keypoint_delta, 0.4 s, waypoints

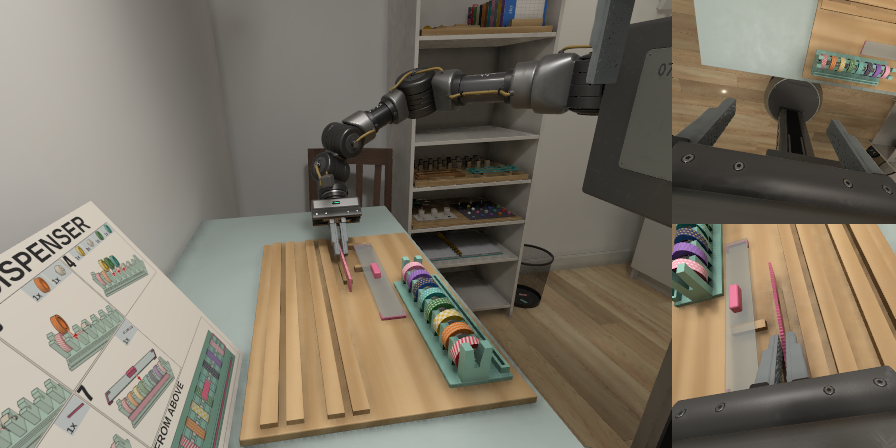R -3 346 710, 9 71 -70, -99 0 -13, 7. L 226 -2 262, 0 100 0, -6 0 100, 110. Camera 389, -1 37 93, 100 4 0

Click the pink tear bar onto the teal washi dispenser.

R500494500493500499507500501 L499500499501499501500499501
